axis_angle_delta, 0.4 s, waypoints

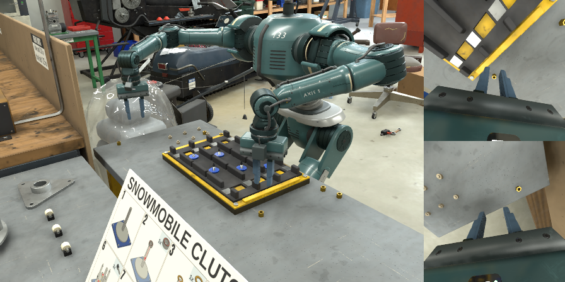R 538 -261 101, 0 0 -100, 97 -25 0, 39. L 448 378 80, 0 -1 -100, -54 84 -1, 22. Base. Camera 1019 1070 585, -48 -78 -40, -84 54 -5

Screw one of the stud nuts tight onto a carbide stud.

right position: 0.0 0.0 0.0
left position: 3.5 3.5 -3.8; rotation: 0.07 -0.06 1.00 7.3
base: 0.0 0.0 0.0
